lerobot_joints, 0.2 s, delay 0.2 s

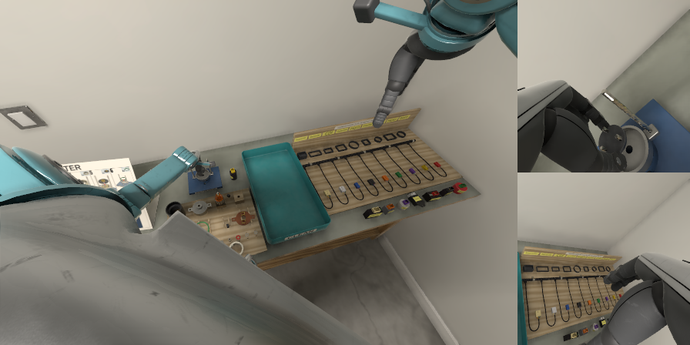R joints 90 5 -62 94 51 -112 73, 458 22 577, 0 0 -100, 100 0 0, 96, tips 15 -12 123, 21 106 124, 4 106 125. L joints 1 34 0 68 6 -44 52, 390 556 89, 2 1 -100, -67 -74 -2, 20, tips 15 -22 125, 16 -71 126, 6 -44 67. Torso joints 591. Base. Camera 76 41 780, 51 33 -79, 55 -84 0
{"right_j1.pos": 89.9, "right_j2.pos": 4.7, "right_j3.pos": -62.5, "right_j4.pos": 94.4, "right_j5.pos": 51.4, "right_j6.pos": -111.6, "right_j7.pos": 72.7, "right_grip.pos": 100, "right_thumb_x.pos": 15.0, "right_thumb_y.pos": -12.0, "right_thumb_z.pos": 123.1, "right_index_x.pos": 21.2, "right_index_y.pos": 105.6, "right_index_z.pos": 124.3, "right_middle_x.pos": 4.0, "right_middle_y.pos": 106.3, "right_middle_z.pos": 125.3, "left_j1.pos": 1.4, "left_j2.pos": 34.4, "left_j3.pos": 0.4, "left_j4.pos": 68.1, "left_j5.pos": 5.8, "left_j6.pos": -44.3, "left_j7.pos": 51.7, "left_grip.pos": 21, "left_thumb_x.pos": 14.9, "left_thumb_y.pos": -22.1, "left_thumb_z.pos": 124.7, "left_index_x.pos": 15.5, "left_index_y.pos": -71.1, "left_index_z.pos": 125.6, "left_middle_x.pos": 6.3, "left_middle_y.pos": -44.0, "left_middle_z.pos": 67.3, "t1.pos": 590.8, "forward.pos": 0.0, "left.pos": 0.0, "turn_left.pos": 0.0}

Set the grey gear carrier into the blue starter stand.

{"right_j1.pos": 89.9, "right_j2.pos": 4.7, "right_j3.pos": -62.5, "right_j4.pos": 94.4, "right_j5.pos": 51.4, "right_j6.pos": -111.6, "right_j7.pos": 72.7, "right_grip.pos": 100, "right_thumb_x.pos": 15.0, "right_thumb_y.pos": -12.0, "right_thumb_z.pos": 123.1, "right_index_x.pos": 21.2, "right_index_y.pos": 105.6, "right_index_z.pos": 124.3, "right_middle_x.pos": 4.0, "right_middle_y.pos": 106.3, "right_middle_z.pos": 125.3, "left_j1.pos": 2.6, "left_j2.pos": 34.3, "left_j3.pos": 0.2, "left_j4.pos": 65.5, "left_j5.pos": 8.4, "left_j6.pos": -43.1, "left_j7.pos": 50.5, "left_grip.pos": 5, "left_thumb_x.pos": 15.8, "left_thumb_y.pos": -30.4, "left_thumb_z.pos": 122.6, "left_index_x.pos": 16.1, "left_index_y.pos": -62.9, "left_index_z.pos": 123.5, "left_middle_x.pos": 6.3, "left_middle_y.pos": -44.0, "left_middle_z.pos": 65.3, "t1.pos": 590.8, "forward.pos": 0.0, "left.pos": -0.2, "turn_left.pos": 0.0}
